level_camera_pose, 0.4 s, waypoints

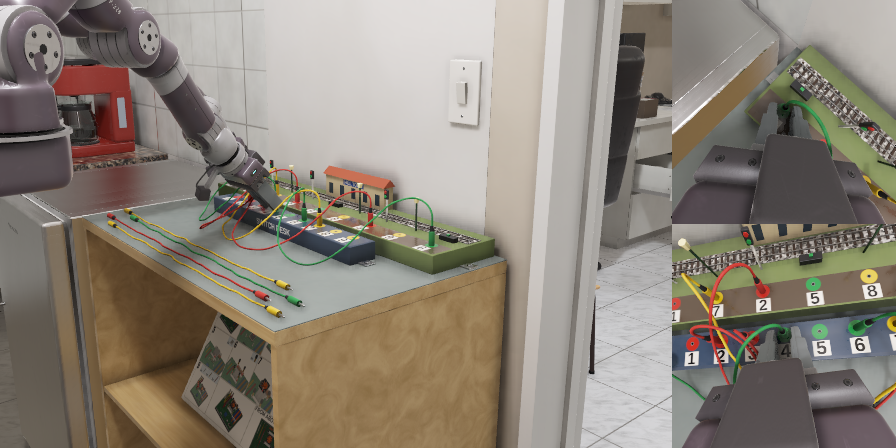R -140 352 1438, 50 74 45, 66 0 -75, 21. L -244 351 1704, 22 75 62, 94 0 -33, 21. Base. Camera 408, 0 27 96, 100 1 0
R465588610550574545566500425021 L439588676522575562594500467021 B500500500

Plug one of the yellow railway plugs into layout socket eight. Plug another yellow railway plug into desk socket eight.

R460571593553577535575477439021 L428570661512579560582527449021
